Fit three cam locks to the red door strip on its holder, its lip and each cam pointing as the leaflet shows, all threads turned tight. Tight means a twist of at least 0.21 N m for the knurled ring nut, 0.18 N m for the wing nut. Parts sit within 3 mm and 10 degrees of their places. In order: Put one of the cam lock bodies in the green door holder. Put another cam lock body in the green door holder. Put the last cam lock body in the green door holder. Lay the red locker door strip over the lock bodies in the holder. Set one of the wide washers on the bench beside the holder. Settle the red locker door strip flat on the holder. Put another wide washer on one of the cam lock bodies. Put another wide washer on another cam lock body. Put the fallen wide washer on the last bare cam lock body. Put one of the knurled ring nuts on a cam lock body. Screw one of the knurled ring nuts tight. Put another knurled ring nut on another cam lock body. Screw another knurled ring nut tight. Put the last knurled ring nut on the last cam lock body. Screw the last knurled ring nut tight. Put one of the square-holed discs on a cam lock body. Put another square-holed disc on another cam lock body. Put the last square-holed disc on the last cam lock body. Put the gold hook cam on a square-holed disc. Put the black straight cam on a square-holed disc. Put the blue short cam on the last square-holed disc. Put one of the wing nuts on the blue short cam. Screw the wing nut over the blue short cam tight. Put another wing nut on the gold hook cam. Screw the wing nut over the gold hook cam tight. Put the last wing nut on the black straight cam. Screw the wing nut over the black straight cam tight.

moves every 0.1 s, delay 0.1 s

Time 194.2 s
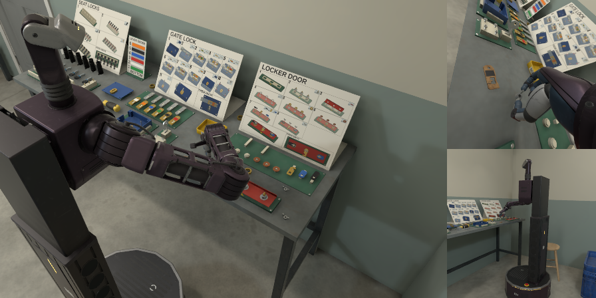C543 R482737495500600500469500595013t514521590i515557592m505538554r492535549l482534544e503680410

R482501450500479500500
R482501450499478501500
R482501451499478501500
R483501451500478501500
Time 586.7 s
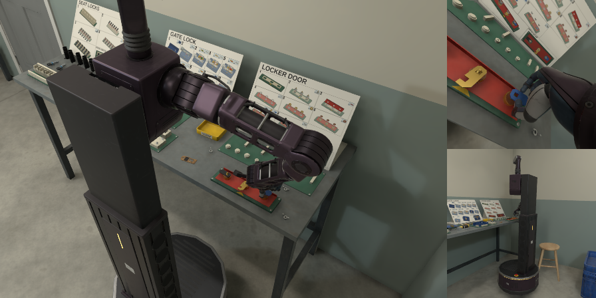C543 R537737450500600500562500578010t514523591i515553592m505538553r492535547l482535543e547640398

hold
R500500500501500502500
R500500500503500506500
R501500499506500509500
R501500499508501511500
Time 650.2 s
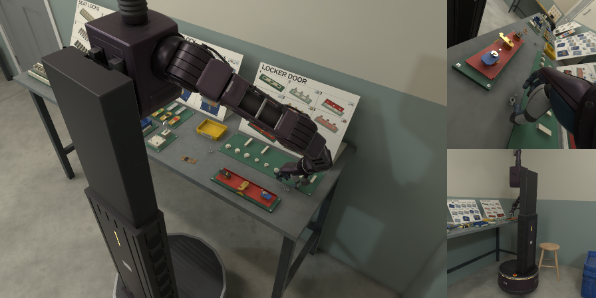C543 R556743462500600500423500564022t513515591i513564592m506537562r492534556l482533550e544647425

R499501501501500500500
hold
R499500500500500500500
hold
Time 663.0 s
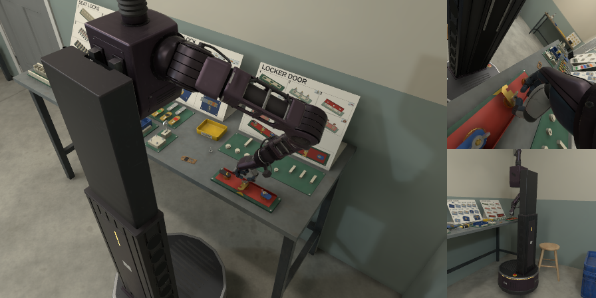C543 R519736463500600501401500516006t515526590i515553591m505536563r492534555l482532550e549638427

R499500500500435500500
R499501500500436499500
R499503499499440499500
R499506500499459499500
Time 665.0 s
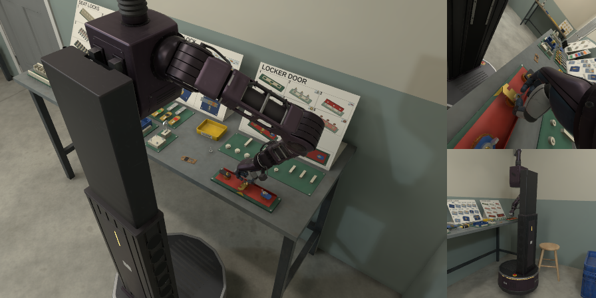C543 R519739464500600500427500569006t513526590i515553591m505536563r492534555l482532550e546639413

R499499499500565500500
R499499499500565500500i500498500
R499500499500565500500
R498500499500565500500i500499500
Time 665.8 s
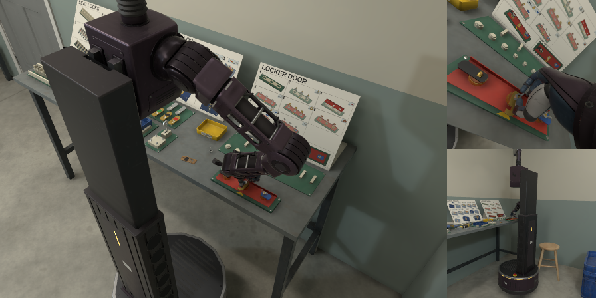C543 R520738462500600500579500561005t514527591i515552591m505536563r492534555l482532550e535653408

R499499502500481500500
R499499503500456500500i500500501e517477495
R500497503500441500500
R499496502500436500500
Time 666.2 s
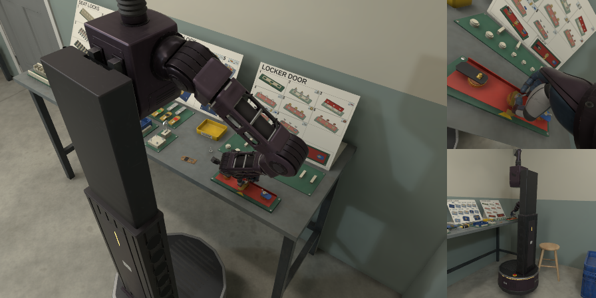C543 R519738463500600500547500588004t516527590i515552592m505536563r492534555l482532550e540646407

R499495502500434500500t500500499e519471504
R498494501500434500500t499499500e517477513
R499494501500435501500t498499501
R498496501499435501500
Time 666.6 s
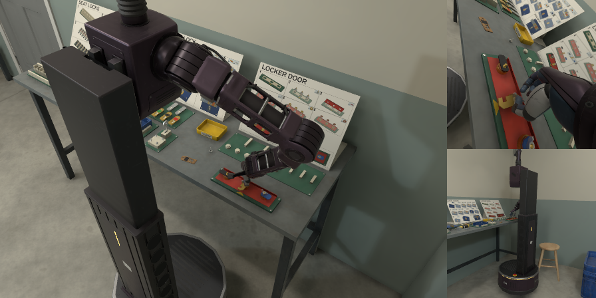C543 R519736463501600500470500595004t516527590i515552592m505536563r492534555l482532550e547637411

R498498500499435500500
R498498501499435500500
R498499500499436500500
R499499501499435500500
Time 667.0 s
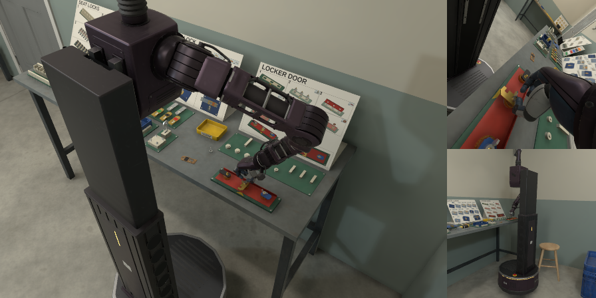C543 R518736463500600500407500537005t515527591i515552592m505536563r492534555l482532550e550637424

R499500500499435500500
R498500500499435500500
R498501500499436500500e492507544
R499503500500439499500
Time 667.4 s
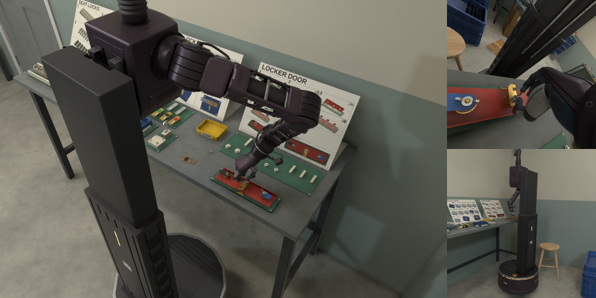C543 R518736463500600500412500452005t515527591i515552592m505536563r492534555l482532550e549639443

R499506500500459499500
R499507501500480499500
R499506500
hold
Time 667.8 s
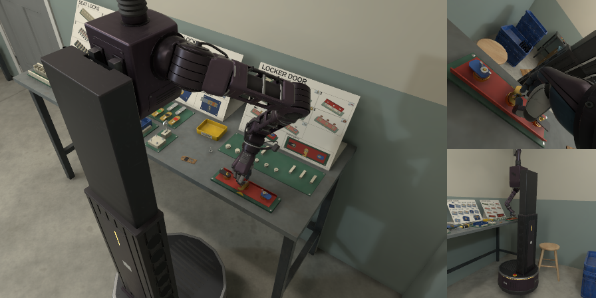C543 R518738463500600501445501416005t515527591i515552592m505536563r492534555l482532550e546641450

hold
hold
R498499501499525500500
R498500501499549501500
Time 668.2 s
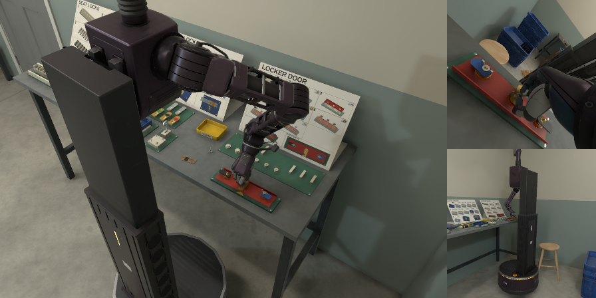C543 R518739463500600500444501417005t515527591i515552592m505536563r492534555l482532550e546641449

R500500501500564501500
R501500501501565500500
R501499501501565500500
R500499501500565500500t501500499
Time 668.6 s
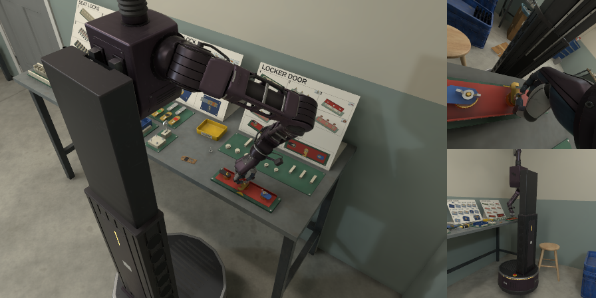C543 R518739463500600500401500487005t514527591i515553592m505536563r492534555l482532550e548641430

R500500501500566500500i500499499
R500500500500565500500
R501499499501565500500
R500499499501565500500t502501500
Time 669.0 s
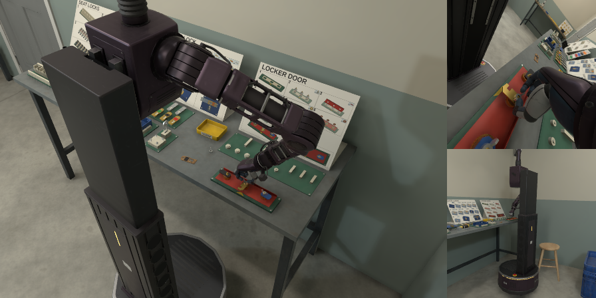C543 R519739464500600499427500569006t513526590i515552592m505536563r492534555l482532550e546639414

R500499499500565500500
R499499499500565500500t503501500
R499499499500565500500t503502500
R498499498500565499500e481524493
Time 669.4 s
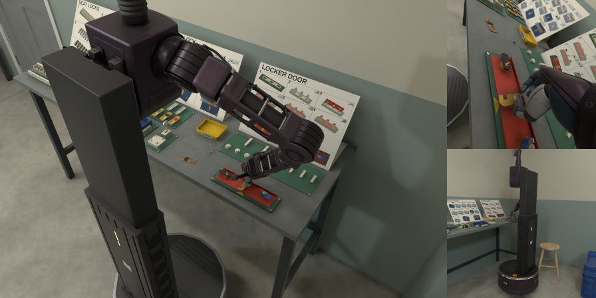C543 R520739463499600500508500600006t514525591i515552592m505536563r492534555l482532550e542643406

R497499498500565499500
R497500499500561499500t503502499e480530507
R497500500500540500500
R498500501500514500500
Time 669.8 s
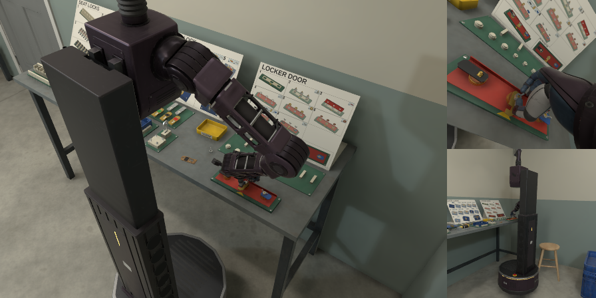C543 R520739462500600500579500561005t514526591i515552591m505536563r492534555l482532550e535653408

R499499502500481499500
R499499503500456499500
R499498503500441500500e520470495
R499496502500437500500
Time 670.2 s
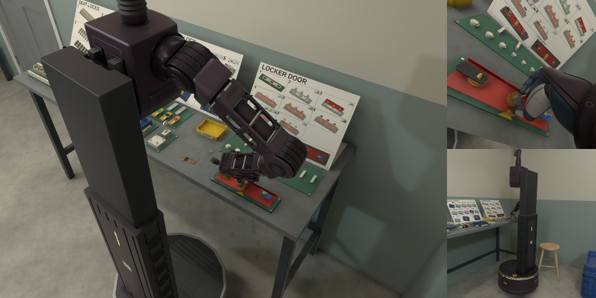C543 R519738463500600500556499583005t516527590i515552591m505536563r492534555l482532550e539647406

R499494501500435500500t499500500
R499494501500435500500t498499500
R499495501499435501500
R499495501499435501500e515489529
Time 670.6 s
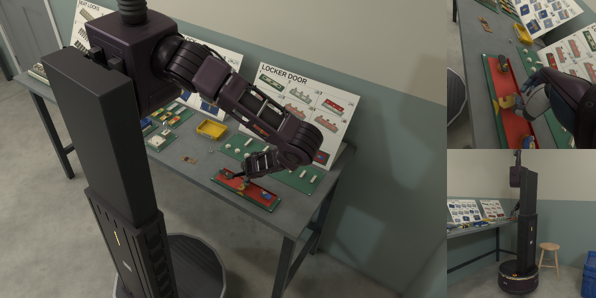C543 R519737463500600501471499596005t515527590i515552591m505536563r492534555l482532550e546638410

R498497502499435500500
R498499500499435500500
R498499500499436500500
R499499500499435500500
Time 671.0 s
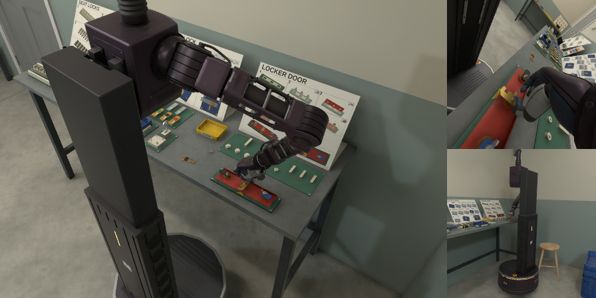C543 R518736463500600501407500537005t515527590i515552591m505536563r492534555l482532550e550637424

R499500500499435500500
R498500500499435500500
R498501500499436499500e492506546
R499503500500440499500e489509537
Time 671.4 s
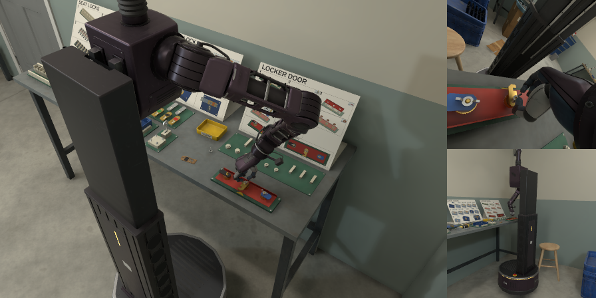C543 R518736463499600500413500451005t515526590i515552591m505536563r492534555l482532550e549639443

R499506501500460500500
R498508501499481500500e491512509
hold
hold
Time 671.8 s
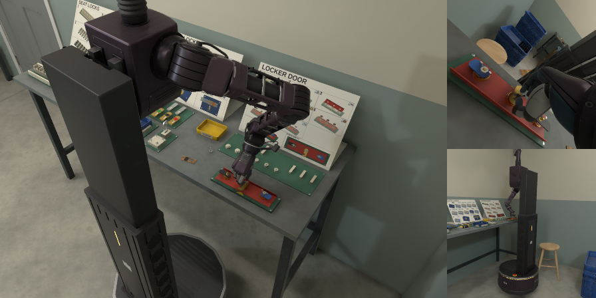C543 R518738463500600500444499417005t515526590i515552591m505536563r492534555l482532550e545643448

hold
hold
hold
R499500501501524500500i500501500
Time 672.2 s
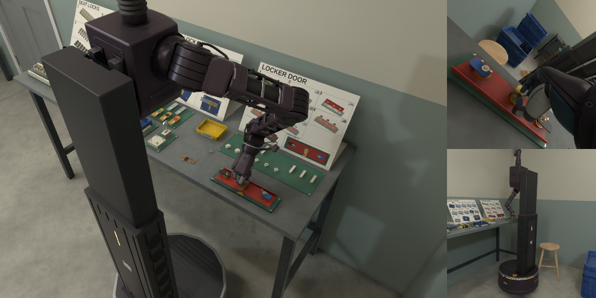C543 R518738463500600499445499417005t515526590i515552591m505536563r492534555l482532550e545643448

R499501501501549500500
R500501500500563500500
R501500500500564500500
R501499501500565500500
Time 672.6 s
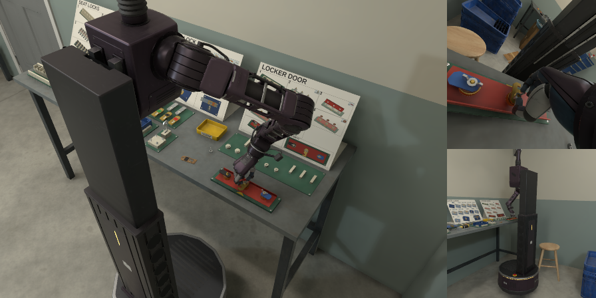C543 R518739463500600500406500466006t514526590i515553591m505536563r492534555l482532550e547643433

R501499501500565500500i500499500
R500499500500565500500
R501500500501565500500t501501500
R500500499501565500500
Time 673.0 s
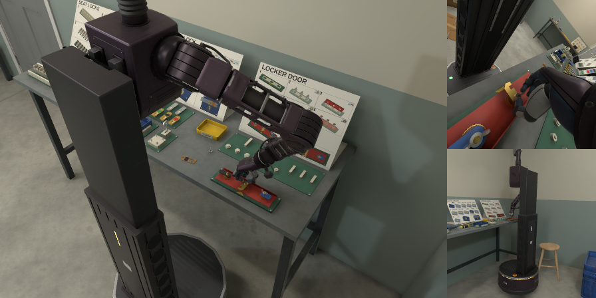C543 R519739464500600499414500551007t514525590i515553592m505536563r492534555l482532550e546641415

R500499499501565500500i499499500
R499499499500565500500
R499499499500565500500t502501500
R499500498500565500500
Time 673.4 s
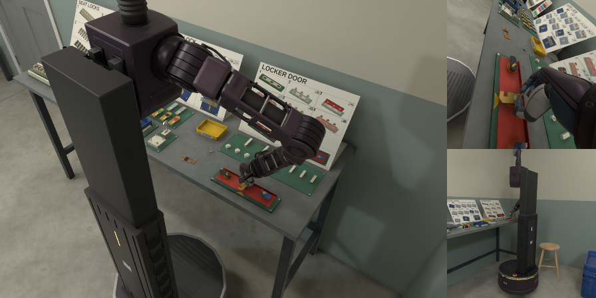C543 R520739464500600500496500600007t513525591i515552592m505536563r492534555l482532550e545640410

R499500498500565500500t503503500
R498500498500565500500i500500499
R497500498500561500500t503503499i500500499e480530506
R497500499499540499500i500501500
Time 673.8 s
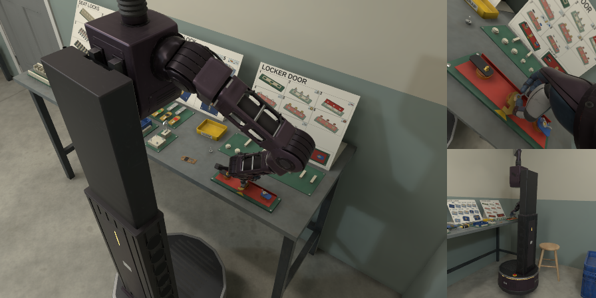C543 R520739462499600500567500574006t514526591i515552591m505536563r492534555l482532550e537651408

R498500501499514499500t503502499i500500501
R499499502500481499500t503501499
R499499503500456500500
R499498503500441500500e520470495
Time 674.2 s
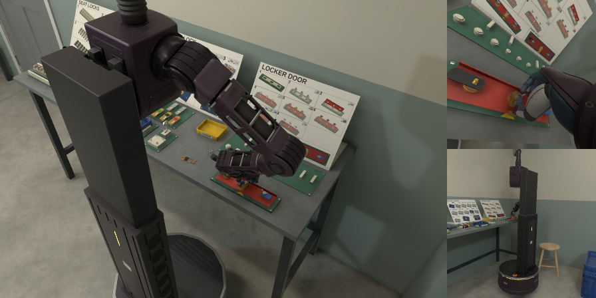C543 R519739462500600500571500570005t515527590i515553592m505536563r492534555l482532550e538649408

R499496502500436500500
R499494501500435500500
R499494500499435500500t498499500
R499495500499435500500
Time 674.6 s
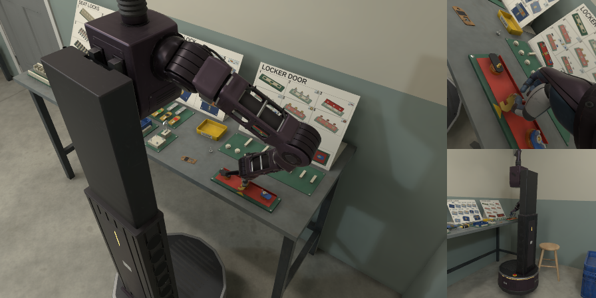C543 R519737463501600500493500600004t517528590i515553592m505536563r492534555l482532550e545639409

R498496501499435501500e509494520
R498497501499435501500e506500525
R499499499499435500500
R498499500500435500500
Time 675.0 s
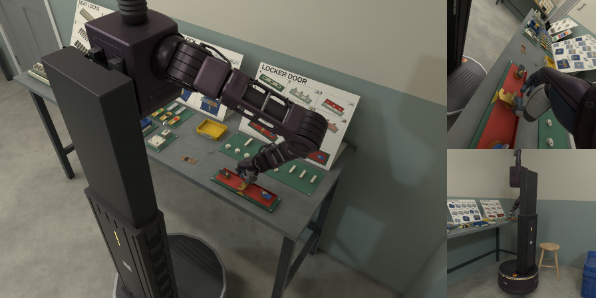C543 R519736463500600500418500557005t515527590i515553592m505536563r492534555l482532550e548638419

R498499500499435500500
R498499501499435500500
R499500500499435500500
R499502500499435499500e494503552
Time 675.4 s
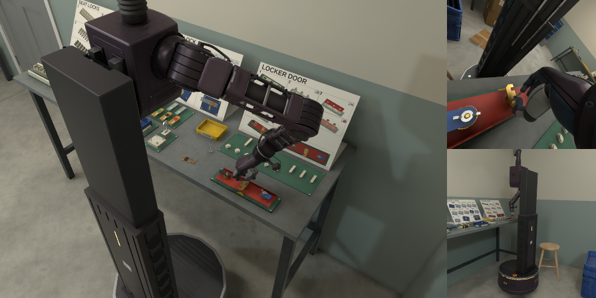C543 R518736463500600501404500472005t515527590i515553592m505536563r492534555l482532550e549640437

R499503499499440499500
R499505500499460499500e491507527
R499507500499482500500e492510509
R499506500500495500500e495508501
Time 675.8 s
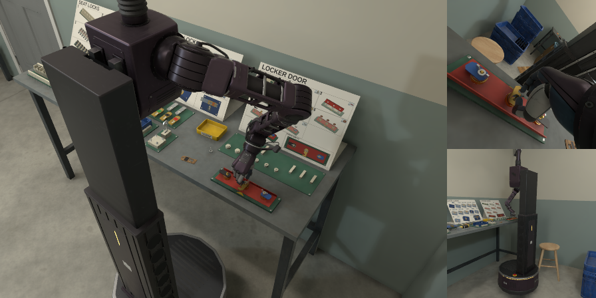C543 R518738463500600500444500417005t515527590i515553592m505536563r492534555l482532550e546642448

hold
hold
hold
hold
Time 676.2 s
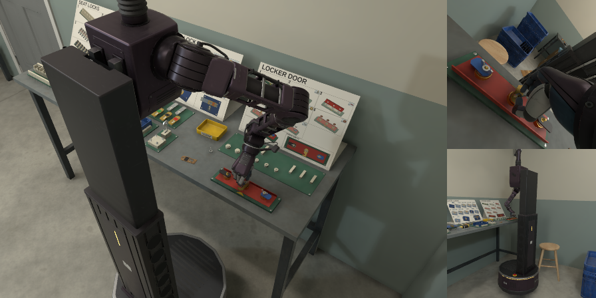C543 R518739463500600500445500417005t515527590i515553592m505536563r492534555l482532550e545643448

R499500500500524500500
R499500501500549500500
R500500500500563500500
R500500500500565500500
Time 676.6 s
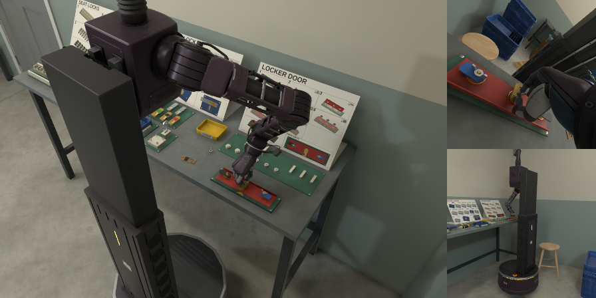C543 R518739463500600500411500455006t515526590i515553592m505536563r492534555l482532550e547643438

R500499501500565500500i500500499
R500499501500565500500
R501500500500565500500t501501500
R501500499500565500500t501501501i500499500
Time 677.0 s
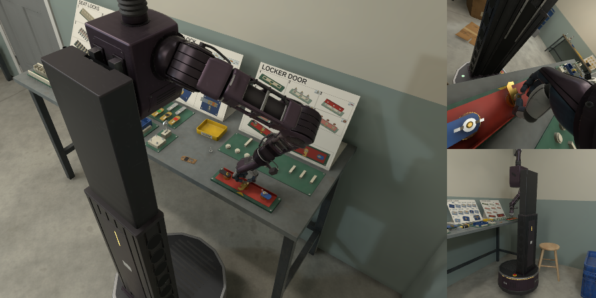C543 R518739464500600499405500531007t514525590i515553591m505536563r492534555l482532550e547641419

R501499499501565500500
R500499499501565500500t501501500
R499499499501565500500t501504498i500496498m500500499r500500499l501500499
R499499499500566500500t502507497i501493497m500500497r500500497l501500498
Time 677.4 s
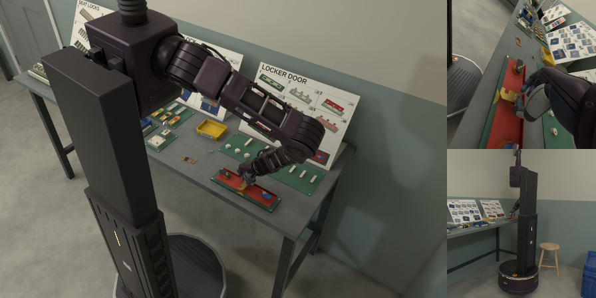C543 R519739463500600500463500593006t514526591i515553592m505536563r492534555l482533550e546639411

R499500498500566500500
R498500498500565500500t502507497m500500497l501500498
R497500498500564500500t502506498i501495498m500500497r500500498l501500498
R497500499500560500500t502504498i501496498r500500498e480530506
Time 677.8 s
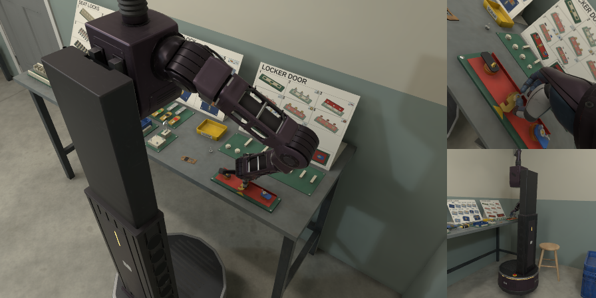C543 R520739463500600500550500587005t513526591i515552592m505536559r492534553l483533548e539648407

R496499499500540500500i501497498m500500497r500500498l500500498
R497499500500514499500t501502499i500498498r500501498
R497499502500481500500i500498499m500500499r500501499l500501500
R498499503500455500500t501500500m500500501r500501501
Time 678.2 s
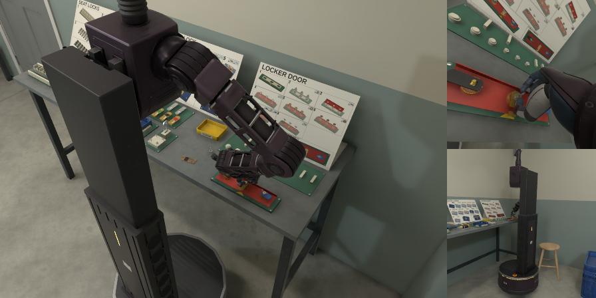C543 R520739462500600501581500559005t513527590i515553592m505536556r492534550l483533546e536652408

R499497502500441500500t502500500m500500502l500501501e520470496
R499496502500437500500t502499501i500502501m500500505r500499504l500500503
R499495502500435500500t501499500m500500505r500499504
R499495501500435500500i500501500m500500504l500499503
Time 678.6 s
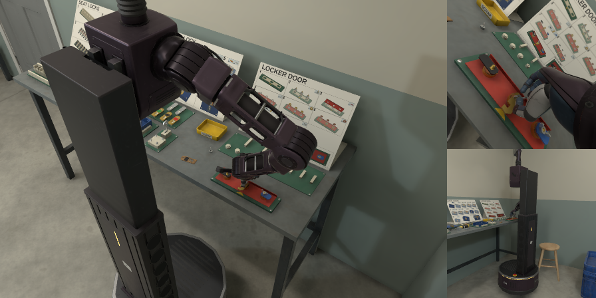C543 R519738463500600501515499599004t515527591i515552592m505536559r492534553l482533548e544641408

R499494500499435500500
R498495500499436500500
R498497501499435500500e507499526
R499499501499436500500
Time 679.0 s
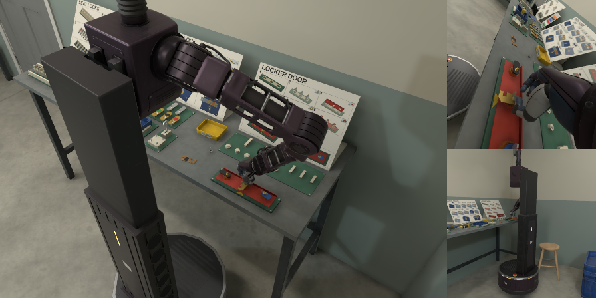C543 R519736463500600501432500574005t515526590i515553591m505536562r492534555l482533550e548637416

R499500500499435500500
R498499500499435500500
R498499500499435500500
R498500500499435500500e497504553
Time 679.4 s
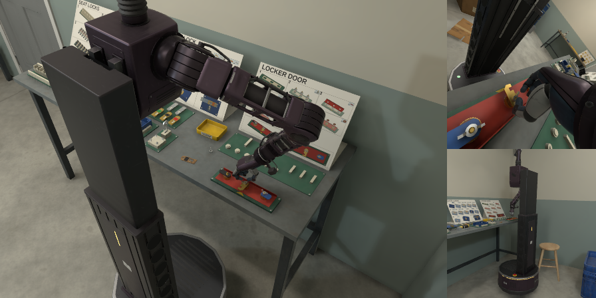C543 R518736463500600501400500494005t515526590i515552591m505536562r492534555l482532550e549639432

R499502500499436500500
R499503500499440499500
R499505501500459499500e490509527
R498507501500481500500e492510510
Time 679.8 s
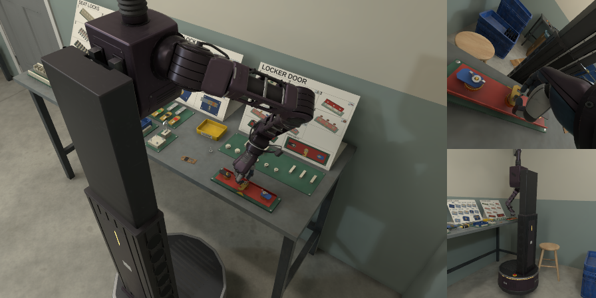C543 R518737463500600500438500422005t515526590i515552591m505536562r492534555l482532550e546641448

R498506500e496508501
hold
R499500500500500499500
hold
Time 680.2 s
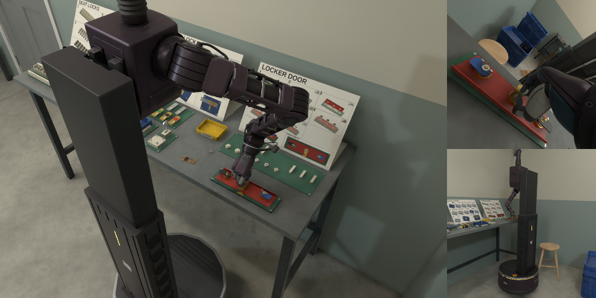C543 R518739463500600500445500417005t515526590i515552591m505536562r492534555l482532550e546643448

hold
R499500501500524500500
R499500501500549500500
R500500501500563500500
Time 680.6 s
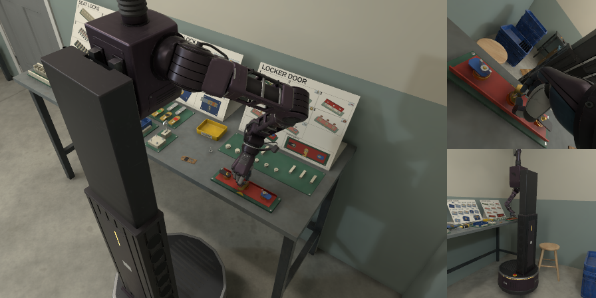C543 R518739463500600500429500429005t515526590i515552591m505536562r492534555l482532550e547643442

R500500501500565500500
R500500501500565500500
R500500501500564500500
R501499500501564500500
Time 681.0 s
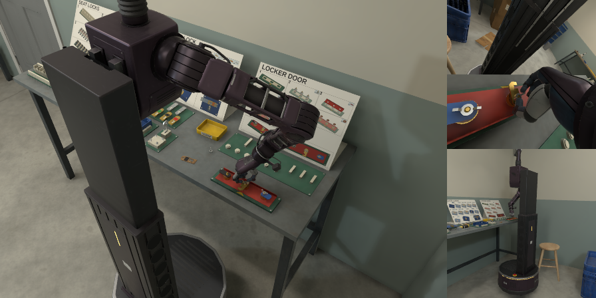C543 R518739463500600499400500510006t514526590i515553591m505536562r492534555l482532550e547642424

R501499500501565500500t501501500
R501499500501566500500i499500500
R500500500501565500500
R499499500501565500500t502501500e493502483
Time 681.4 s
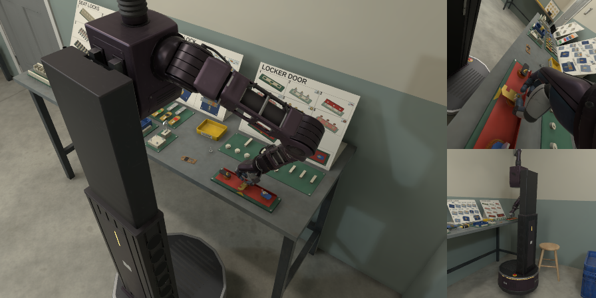C543 R519739463500600500445500583006t514526590i515553592m505536562r492534555l482532550e546639412

R499499499500565500500
R499500498500565500500t502502500e484518487
R498500498500564500500t503503500
R497500499500564500500i500499500
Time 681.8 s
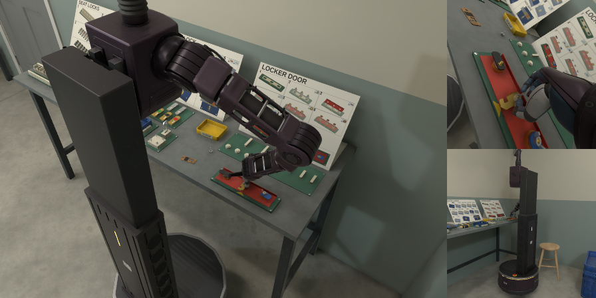C543 R520739463499600500530500596007t514525591i515553592m505536562r492534555l482532550e541645407

R497500499500561500500e480530506
R497500499500541499500t503502499
R498500501499513499500
R499500502500481499500
